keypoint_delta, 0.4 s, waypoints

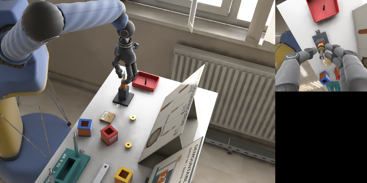R -12 1040 1194, 0 100 -1, 71 0 -71, 23, tips 0 -23 176, 15 22 178, -15 22 178. Camera 1182, 3 69 73, 100 -5 0

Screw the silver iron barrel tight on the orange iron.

R499500500496500486504500513t500500500m500500500
